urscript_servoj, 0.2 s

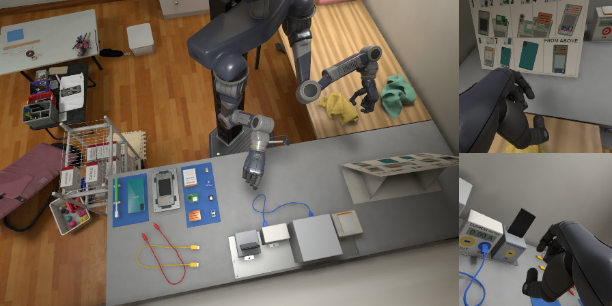R joints 71 -3 -62 133 -49 -79 36, 378 -401 188, 25 -44 -86, 42 -75 50, 17, tips 17 25 106, 17 69 108, 7 43 74, -10 40 66, -21 39 60. L joints -33 64 80 104 -19 -111 -50, 496 195 163, -7 -45 -89, -99 15 0, 17, tips 17 -25 106, 17 -69 107, 6 -43 74, -10 -40 66, -22 -39 60. Torso joints 575. Base. Camera 513 -688 1157, -28 30 -91, 75 66 -1
servoj([1.2424, -0.0533, -1.0907, 2.3228, -0.8559, -1.3761, 0.6216]) # right
rq_move(210) # right
set_thumb([0.017, 0.025, 0.106]) # right
set_index([0.017, 0.069, 0.108]) # right
set_middle([0.007, 0.043, 0.074]) # right
set_ring([-0.010, 0.040, 0.066]) # right
set_little([-0.021, 0.039, 0.060]) # right
servoj([-0.5743, 1.1114, 1.4028, 1.8083, -0.3338, -1.9364, -0.8735]) # left
rq_move(211) # left
set_thumb([0.017, -0.025, 0.106]) # left
set_index([0.017, -0.069, 0.107]) # left
set_middle([0.006, -0.043, 0.074]) # left
set_ring([-0.010, -0.040, 0.066]) # left
set_little([-0.022, -0.039, 0.060]) # left
set_torso([0.575])
set_base([0.000, 0.000, 0.0000])

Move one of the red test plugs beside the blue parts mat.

servoj([1.2428, -0.0562, -1.0898, 2.3250, -0.8556, -1.3743, 0.6199]) # right
rq_move(209) # right
set_thumb([0.017, 0.025, 0.107]) # right
set_middle([0.007, 0.044, 0.074]) # right
set_ring([-0.010, 0.040, 0.065]) # right
servoj([-0.5745, 1.1111, 1.4023, 1.8096, -0.3341, -1.9370, -0.8741]) # left
rq_move(210) # left
set_thumb([0.018, -0.024, 0.107]) # left
set_ring([-0.010, -0.039, 0.066]) # left
set_little([-0.021, -0.039, 0.060]) # left
set_base([-0.012, -0.020, -0.1044])
